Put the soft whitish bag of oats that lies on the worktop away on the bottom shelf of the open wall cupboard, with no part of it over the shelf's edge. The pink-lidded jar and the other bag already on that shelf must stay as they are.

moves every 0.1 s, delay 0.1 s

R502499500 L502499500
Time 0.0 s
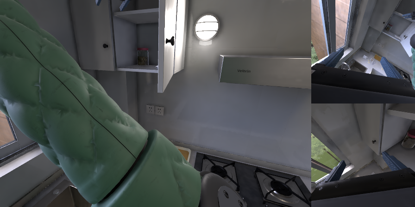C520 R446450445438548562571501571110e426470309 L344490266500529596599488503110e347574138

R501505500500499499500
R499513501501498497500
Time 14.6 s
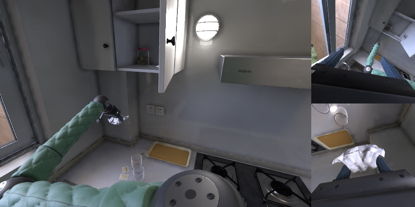C520 R436609473522577559406500535063e399602323 L345491266500529596599488503110e347573137

R515441495e495473507
R515442495501500499500e496472508
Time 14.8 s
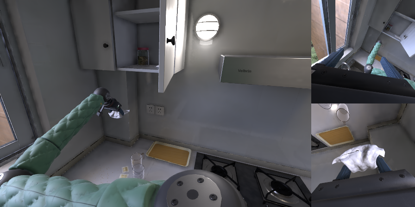C520 R440594472522577560406500535063e397593325 L345491266500529596599488503110e347574137

R514442495
R514441495501501499500
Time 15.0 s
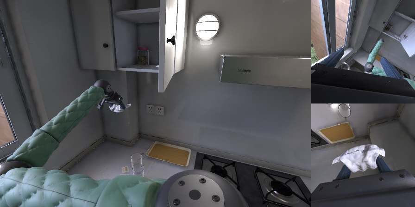C520 R442582471523576560406500535063e396586327 L345490266500529596599488503110e347573137

R515442495
R515442495501501500500
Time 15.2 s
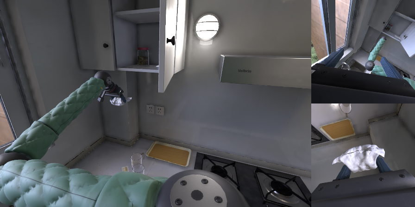C520 R444574470523576561407500536063e396583328 L345490266500529596599488503110e347573137

R515440495501501500500e500469509
R514443495e501470509
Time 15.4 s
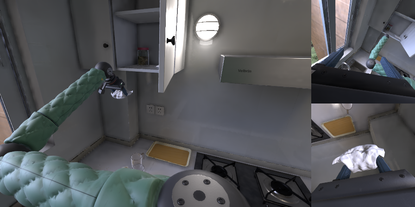C520 R448559469523576561407500536063e396572331 L345490266500529596599488503110e347573137

R514442495501501499500e502469509
R515442495
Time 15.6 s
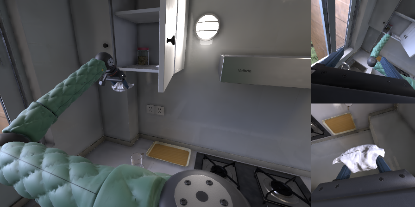C520 R450547468523575561407500536063e396564333 L344490266500529596599488503110e347573137

R516443499501501500500
R516443504501501500500
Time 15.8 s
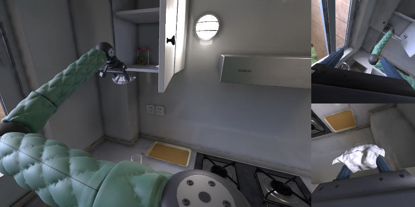C520 R453536468523575562407500536063e397557336 L344490266500529596599488503110e347573137

R518444511
R519448518
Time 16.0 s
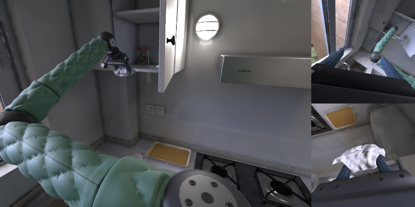C520 R456525470524575562407500536063e400550340 L344490266500529596599488503110e347573137

R521456530e520468530
R521466540
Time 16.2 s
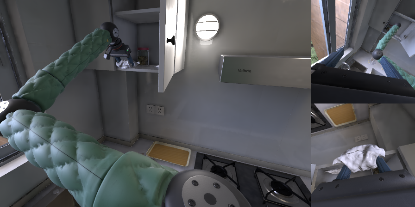C520 R459517473524575562407500536063e402546343 L344490266500529596599488503110e347573137

R521478546
R520487548
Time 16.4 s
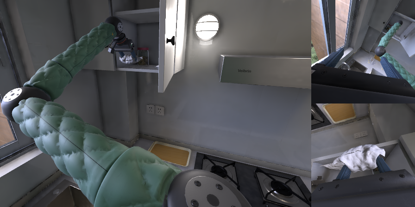C520 R464510485524575562407500536063e410536355 L344490266500529596599488503110e347574137

R518496545
R517501541501500500504
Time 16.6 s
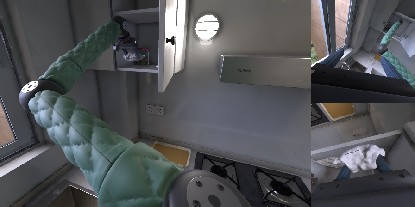C520 R467510494524575562407500536063e416534362 L344490266500529596599488503110e347574137

R515502536e521499525
R514502531
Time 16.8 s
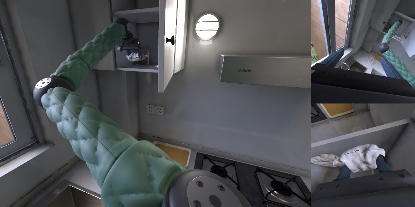C520 R470510501524575562407500536063e418533365 L344490266500529596599488503110e347573136

R512503526
R511506524
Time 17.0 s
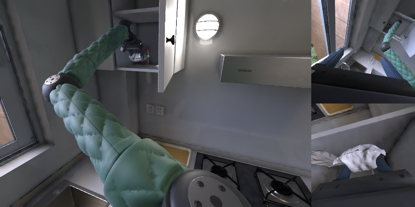C520 R472511507524575562407500536063e423531369 L344490265500529596599488503110e347574136

R509508519
R508509515500500500504
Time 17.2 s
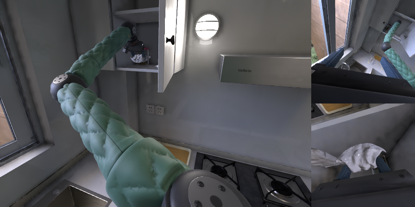C520 R475514513524575562407500536062e428532375 L344490265500529596599488503110e347574136

R505508511
R504506507501500499500
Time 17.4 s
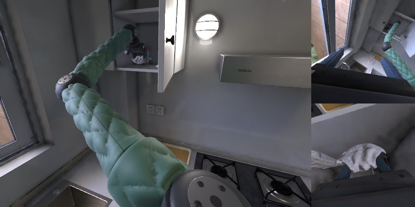C520 R475515516523575562407499536062e429533376 L344490265500529596599488503110e347574136

R503503503
hold
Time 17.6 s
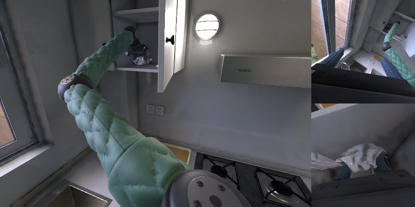C520 R476517517524574562407499536062e430534377 L344490265500529596599488503110e347574136

hold
hold
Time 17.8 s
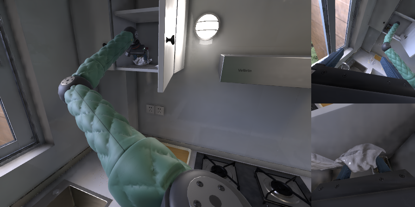C520 R476517518524574562407500536062e430534377 L344490265500529596599488503110e347574136

hold
hold
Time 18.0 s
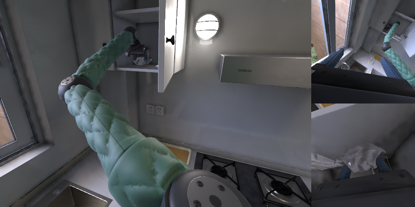C520 R476517518524574562407500536062e430534377 L344490265500529596599488503110e347574136

R501498498500499500500
hold
hold
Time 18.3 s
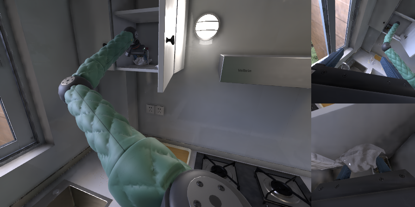C520 R476517518524574562407500536062e430534377 L344490265500529596599488503110e347574136

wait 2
R501497497500499500500
R501497498
hold
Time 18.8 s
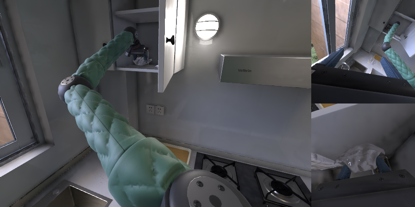C520 R476517517524574562407500536062e430534377 L344490265500529596599488503110e347574136

R501497498
hold
hold
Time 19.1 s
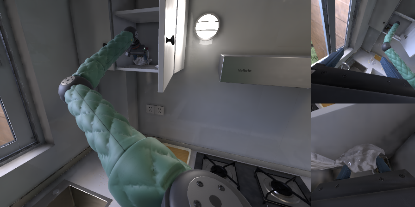C520 R476517518524574562407500536062e430534377 L344490265500529596599488503110e347574136

hold
hold
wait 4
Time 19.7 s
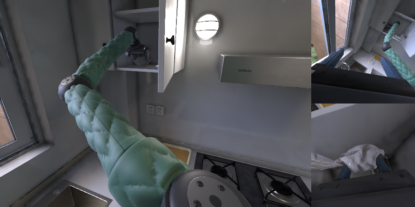C520 R476517518524574562407500536062e430534377 L344490265500529596599488503110e347574136

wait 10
R501499498
R501501498
R501502498
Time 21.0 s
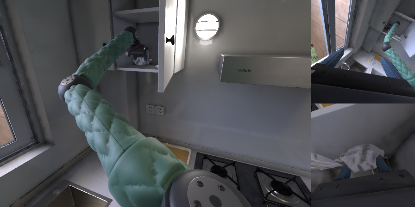C520 R476518518524574562407500536062e430535377 L344490265500529596599488503110e347574136

R501502497
R501502497
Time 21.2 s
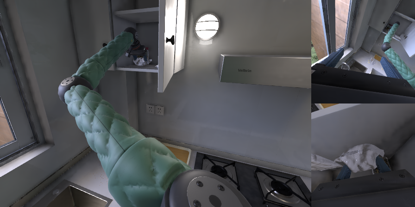C520 R476519518524574562407500536062e429535377 L344490265500529596599488503110e347574136

R501502498
R501502498
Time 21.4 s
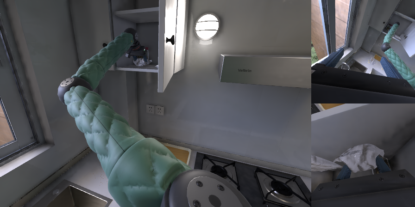C520 R476520517524574562407500536062e429536377 L344490265500529596599488503110e347574136

R502502498
R501502498
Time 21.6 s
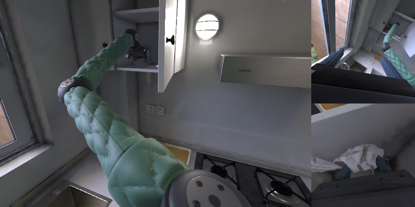C520 R476521518524574562407500536062e429536377 L344490265500529596599488503110e347574136

R501502498
R501502498e498505499
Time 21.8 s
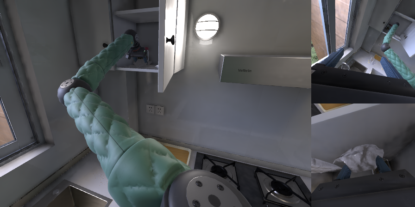C520 R476521518524574562407500536062e429537377 L344490265500529596599488503110e347574136

R501503498e498505499
R501497498e501506502 L501499498
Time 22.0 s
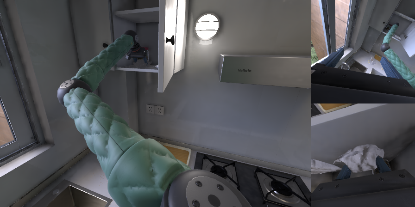C520 R476522518524574563407500536062e428537377 L344490265500529596599488503110e347574136

hold
hold
